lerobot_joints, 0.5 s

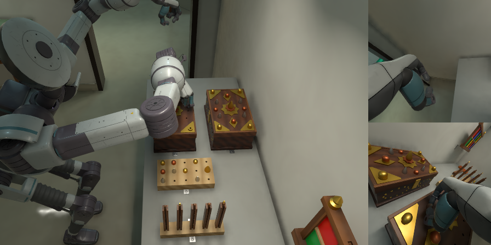R joints 135 -4 -100 88 -99 112 -32, 676 205 131, 2 0 -100, 50 -87 1, 4, tips 25 40 133, 27 74 135, 8 56 79. L joints 150 83 -83 112 70 -103 60, 619 556 379, 0 0 -100, -77 -64 0, 10, tips 24 -37 133, 26 -79 135, 9 -54 93. Torso joints 295. Base. Camera 587 -807 1130, 6 66 -74, 100 -6 2
{"right_j1.pos": 135.5, "right_j2.pos": -4.2, "right_j3.pos": -99.7, "right_j4.pos": 87.7, "right_j5.pos": -99.1, "right_j6.pos": 112.1, "right_j7.pos": -31.5, "right_grip.pos": 3, "right_thumb_x.pos": 25.2, "right_thumb_y.pos": 40.3, "right_thumb_z.pos": 132.8, "right_index_x.pos": 27.2, "right_index_y.pos": 73.9, "right_index_z.pos": 134.7, "right_middle_x.pos": 8.4, "right_middle_y.pos": 55.6, "right_middle_z.pos": 79.1, "left_j1.pos": 150.5, "left_j2.pos": 83.0, "left_j3.pos": -83.3, "left_j4.pos": 112.1, "left_j5.pos": 70.0, "left_j6.pos": -102.8, "left_j7.pos": 60.2, "left_grip.pos": 8, "left_thumb_x.pos": 24.0, "left_thumb_y.pos": -36.6, "left_thumb_z.pos": 133.0, "left_index_x.pos": 26.4, "left_index_y.pos": -79.2, "left_index_z.pos": 135.0, "left_middle_x.pos": 8.8, "left_middle_y.pos": -54.0, "left_middle_z.pos": 93.0, "t1.pos": 295.3, "forward.pos": 0.0, "left.pos": 0.0, "turn_left.pos": 0.0}

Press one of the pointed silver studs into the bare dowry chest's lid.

{"right_j1.pos": 135.7, "right_j2.pos": -4.3, "right_j3.pos": -99.5, "right_j4.pos": 87.5, "right_j5.pos": -98.7, "right_j6.pos": 112.4, "right_j7.pos": -31.9, "right_grip.pos": 0, "right_thumb_x.pos": 27.8, "right_thumb_y.pos": 66.5, "right_thumb_z.pos": 119.3, "right_index_x.pos": 31.7, "right_index_y.pos": 49.7, "right_index_z.pos": 120.4, "right_middle_x.pos": 8.4, "right_middle_y.pos": 55.6, "right_middle_z.pos": 78.1, "left_j1.pos": 150.8, "left_j2.pos": 82.7, "left_j3.pos": -83.2, "left_j4.pos": 111.7, "left_j5.pos": 70.1, "left_j6.pos": -103.1, "left_j7.pos": 60.0, "left_grip.pos": 9, "left_thumb_x.pos": 24.1, "left_thumb_y.pos": -35.8, "left_thumb_z.pos": 133.2, "left_index_x.pos": 26.0, "left_index_y.pos": -79.2, "left_index_z.pos": 135.0, "left_middle_x.pos": 8.8, "left_middle_y.pos": -54.0, "left_middle_z.pos": 93.3, "t1.pos": 290.2, "forward.pos": 0.1, "left.pos": 0.0, "turn_left.pos": 0.0}
